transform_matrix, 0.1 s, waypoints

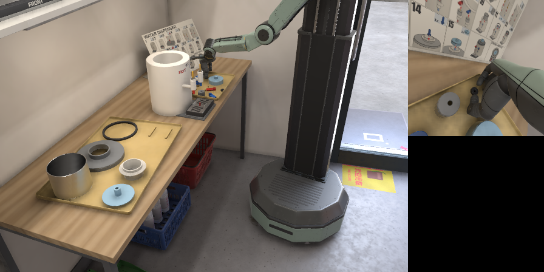R -25 -649 805, -2 -1 -100, -77 -64 3, 17, tips 22 31 128, 23 82 130, 8 52 89, -13 48 80. Base. Camera 1676 371 1683, -71 -44 -55, -50 86 -4
matrix: 0.637 -0.771 -0.022 -0.025 -0.771 -0.636 -0.014 -0.649 -0.003 0.025 -1.000 0.805; gripper: 0.017; thumb: 0.022 0.031 0.128; index: 0.023 0.082 0.130; middle: 0.008 0.052 0.089; ring: -0.013 0.048 0.080
base: 0.000 0.000 0.000

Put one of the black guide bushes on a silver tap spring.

matrix: 0.633 -0.774 -0.020 -0.025 -0.774 -0.633 -0.018 -0.651 0.001 0.027 -1.000 0.801
